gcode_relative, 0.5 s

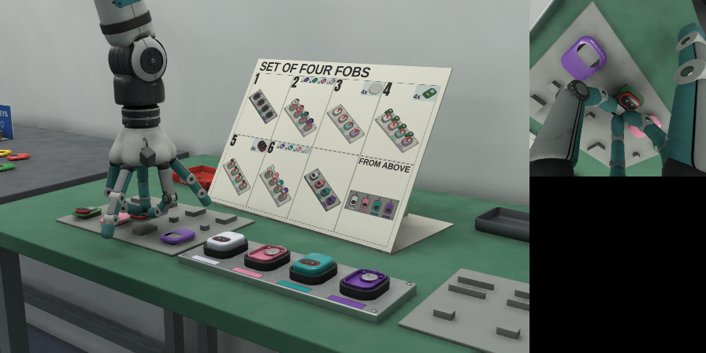R 447 -169 831, 0 0 -100, 31 95 0, 14, tips 0 -15 133, 104 -33 137, 9 12 133, -8 12 133, -104 -34 137. Base. Camera -388 -700 1138, 90 35 -24, 36 -93 -1

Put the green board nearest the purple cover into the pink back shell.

G91 G1 X-6.4 Y-22.4 Z19.4 A-0.3 B0.0 C-0.8 S0.0
M100 (index) -7.6 2.2 4.3
M100 (middle) 0.0 -1.0 -0.6
M100 (little) 7.5 2.1 4.3
